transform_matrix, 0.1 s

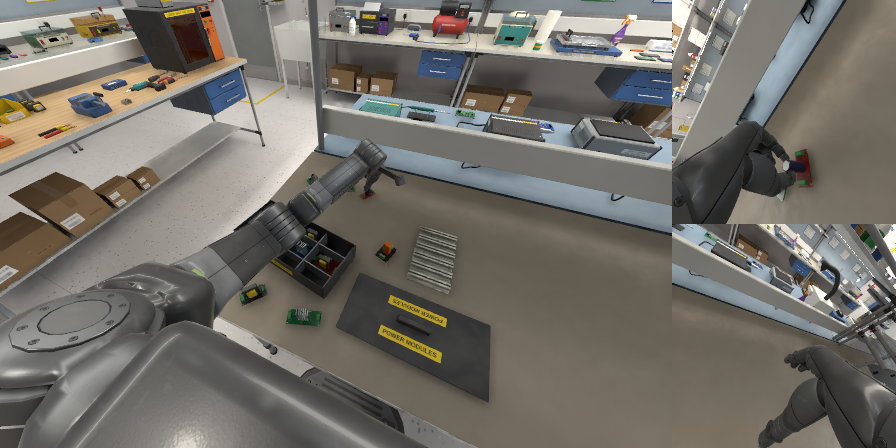R 381 -424 1173, 0 0 -100, 88 -48 0, 96, tips 15 -12 123, 21 106 124, 4 106 125, -13 107 122, -28 104 102. L 684 173 897, 6 25 -97, -99 17 -1, 5, tips 15 -33 125, 15 -62 126, 6 -44 74, -10 -40 66, -21 -39 60. Base. Head 23 49. Camera 70 29 1422, 59 26 -76, 40 -92 -1
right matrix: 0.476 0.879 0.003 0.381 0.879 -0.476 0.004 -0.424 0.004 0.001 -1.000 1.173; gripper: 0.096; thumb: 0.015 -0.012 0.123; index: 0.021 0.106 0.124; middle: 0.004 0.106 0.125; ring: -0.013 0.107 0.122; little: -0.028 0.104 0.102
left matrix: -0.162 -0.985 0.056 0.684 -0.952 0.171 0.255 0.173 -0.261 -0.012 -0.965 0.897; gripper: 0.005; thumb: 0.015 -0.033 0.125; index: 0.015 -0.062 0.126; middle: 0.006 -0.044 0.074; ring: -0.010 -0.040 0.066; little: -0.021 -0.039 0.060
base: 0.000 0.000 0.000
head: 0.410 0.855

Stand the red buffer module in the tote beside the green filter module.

right matrix: 0.476 0.879 0.003 0.382 0.879 -0.476 0.002 -0.424 0.004 0.002 -1.000 1.173
left matrix: -0.162 -0.985 0.056 0.685 -0.952 0.171 0.255 0.173 -0.261 -0.012 -0.965 0.896; gripper: 0.000; thumb: 0.016 -0.046 0.120; index: 0.017 -0.049 0.121; middle: 0.006 -0.044 0.071; ring: -0.010 -0.040 0.063; little: -0.021 -0.039 0.057
